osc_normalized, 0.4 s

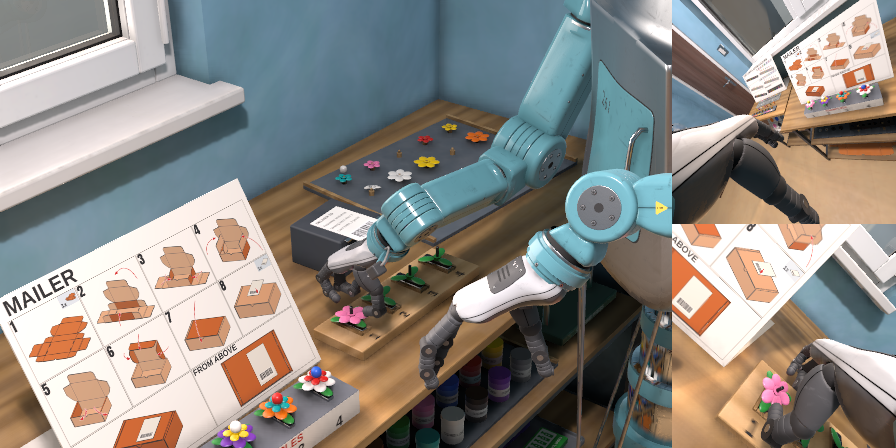R 487 -109 49, 0 0 -100, 68 -74 0, 30, tips 16 16 107, 16 78 108, 6 44 74. L 409 387 293, 0 0 -100, -99 12 0, 96, tips 15 12 123, 21 -106 124, 4 -106 125. Base. Camera 654 1257 971, -9 -87 -49, -99 13 -4

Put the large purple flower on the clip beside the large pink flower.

[-0.036, -0.096, 0.491, -0.001, 0.007, -0.076, 0.38, 0.000, 0.000, 0.000, 0.000, 0.000, 0.000, 0.000, 0.000, 0.000, 0.000, 0.000, 0.000, 0.000, 0.000, 0.000, -1.00, 0.000, 0.000, 0.000, 0.000, 0.000, 0.000, 0.000, 0.000, 0.000, 0.000, 0.000, 0.000]
